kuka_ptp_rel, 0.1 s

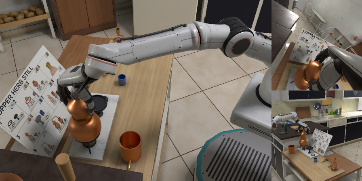R joints -52 51 40 -54 81 35, 627 581 1020, -1 -2 -100, 100 0 -1, 82, tips 21 13 177, 34 115 178, 9 116 178, -14 60 79, -31 60 72. Torso joints 468. Camera 59 1012 1788, 41 -56 -72, -82 -56 -3

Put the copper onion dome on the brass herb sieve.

PTP_REL {A1 0.01, A2 -0.18, A3 0.68, A4 0.10, A5 -0.55, A6 0.47}
GRIP(66.8)
